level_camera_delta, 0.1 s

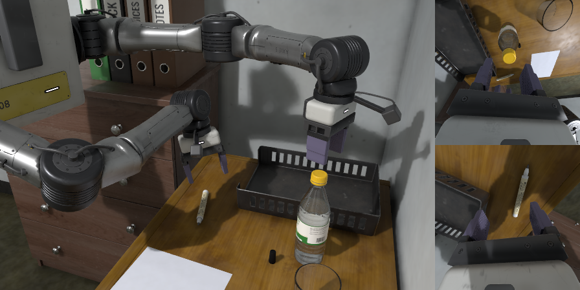R -30 488 804, 21 97 -13, -96 18 -22, 78. L 202 335 629, -1 100 -1, -68 -1 -73, 53. Base. Camera 602, 0 46 89, 100 1 0

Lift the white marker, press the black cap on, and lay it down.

R489522514512523514496 L500500500 B500500500
